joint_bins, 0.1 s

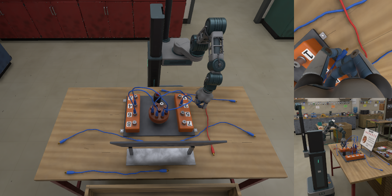R joints 60 30 30 106 5 46 -14, 120 -514 66, -7 6 -100, 18 -98 -7, 10, tips 0 -17 160, -15 0 130, 0 12 155, 23 0 97. Torso joints 571. Base. Camera -253 -1186 990, 1 62 -78, 100 -2 0

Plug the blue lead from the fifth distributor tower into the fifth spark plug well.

133 118 130 114 147 140 107 0 128 128 128 128 128 128 128 128 128 128 128 128 128 128 128 128
